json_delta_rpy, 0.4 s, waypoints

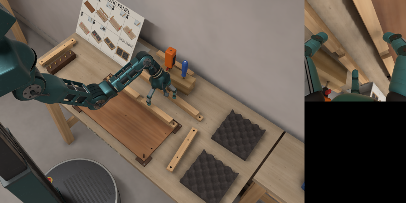R 590 -59 79, 0 0 -100, -65 76 0, 128, tips 0 -72 153, 63 36 152, -63 36 153. Base. Camera 46 -744 1351, 32 44 -84, 81 -59 0

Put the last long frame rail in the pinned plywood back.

{"arm": {"position": {"x": 58.5, "y": -7.0, "z": -0.3}, "rotation": {"roll": 0.2, "pitch": -0.4, "yaw": 0.0}, "thumb": {"thumb_x": 0.0, "thumb_y": 0.4, "thumb_z": 0.0}, "index": {"index_x": -0.3, "index_y": -0.5, "index_z": -0.1}, "middle": {"middle_x": 0.3, "middle_y": -0.5, "middle_z": -0.3}}}
